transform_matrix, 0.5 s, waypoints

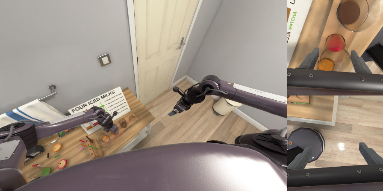R 388 -276 305, 20 16 -97, 64 -77 0, 110. L 387 188 95, 0 1 -100, -67 -74 0, 73. Base. Camera 127 -14 885, 57 -10 -82, -18 -98 0
right matrix: 0.741 0.643 0.196 0.388 0.621 -0.766 0.164 -0.276 0.256 0.001 -0.967 0.305; gripper: 0.110
left matrix: 0.745 -0.667 -0.002 0.387 -0.667 -0.745 0.008 0.188 -0.007 -0.005 -1.000 0.095; gripper: 0.073
base: 0.000 0.000 0.000

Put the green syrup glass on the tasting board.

right matrix: 0.741 0.643 0.197 0.388 0.622 -0.766 0.163 -0.276 0.256 0.002 -0.967 0.306
left matrix: 0.778 -0.628 0.004 0.381 -0.628 -0.778 0.007 0.201 -0.001 -0.008 -1.000 0.140
